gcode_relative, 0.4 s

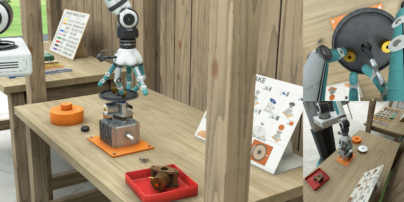R 501 -69 961, 0 0 -100, 84 54 0, 40, tips 0 -34 149, 105 -34 136, 15 20 147, -15 21 147, -108 -35 133. Base. Camera 33 -1671 1395, 32 91 -28, 94 -33 0

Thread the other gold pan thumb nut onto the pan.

G91 G1 X5.4 Y-18.0 Z6.5 A-0.1 B-0.1 C0.0 S34.1
M100 (thumb) 0.0 2.2 -0.5
M100 (index) 3.1 -1.0 -2.8
M100 (little) -1.2 -0.4 -1.5
M100 (base) -0.2 0.4 0.1
